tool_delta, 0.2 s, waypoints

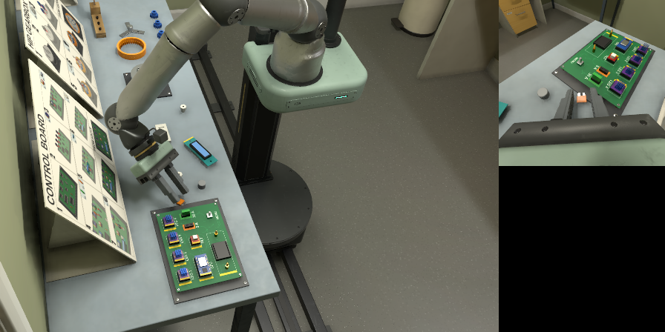R -51 1053 794, 64 61 -46, -50 -12 -86, 28. Base. Camera 1087, 9 76 65, 99 -11 0

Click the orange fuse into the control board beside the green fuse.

R495500504499500501500 B500500500
